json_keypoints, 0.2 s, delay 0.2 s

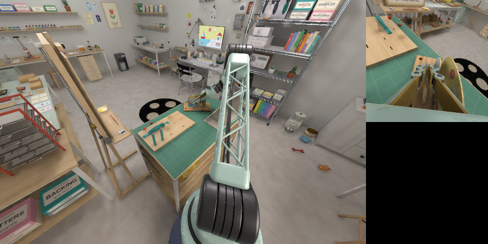R 719 -669 79, 58 50 -64, 70 -71 8, 8. Camera 40 152 770, 53 -52 -67, -70 -72 0
{"arm": {"points": [649.4, -729.3, 155.6, 709.2, -659.1, 77.6, 728.8, -679.0, 79.7]}}

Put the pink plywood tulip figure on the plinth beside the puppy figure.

{"arm": {"points": [642.3, -688.7, 195.5, 689.4, -610.4, 116.0, 715.4, -630.8, 118.1]}}
